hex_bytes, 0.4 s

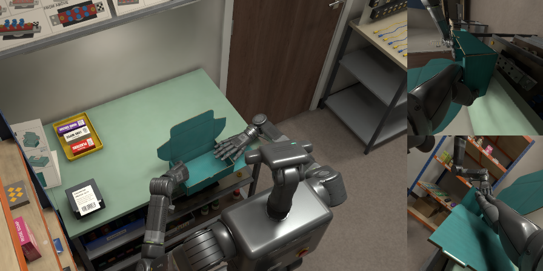R 139 1511 1057, -49 78 -40, -58 -63 -52, 30, tips 56 104 74, 28 145 95, 4 153 102, -17 145 98, -40 123 83. L -96 1460 950, -32 70 64, -91 -5 -40, 3, tips 14 -42 121, 20 -61 125, 4 -60 123, -12 -59 122, -27 -61 109. Base. Camera 2360, 1 78 62, 100 -2 0

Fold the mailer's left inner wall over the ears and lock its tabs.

8007F7811800800800AE48008008007F18137E58008008008008008007F67FA81C7F98077FE84C8027FDFFF7FC7DF7FD8018267F380883D7EE8058537F07FF82C800800800800
